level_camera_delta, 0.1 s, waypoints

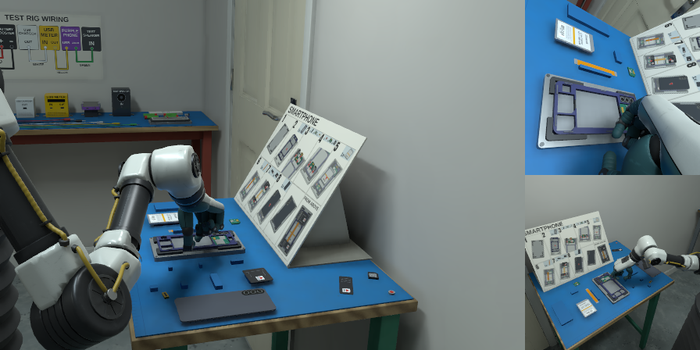R -116 449 987, 5 100 0, 26 -1 96, 9, tips 17 30 107, 18 63 108, 6 44 74, -10 40 66, -22 39 60. Base. Camera 480, 1 28 96, 100 -4 0

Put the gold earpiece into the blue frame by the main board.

R495500491500480501499t500500500i501499499m500501500r500500499l501501499 B500500500
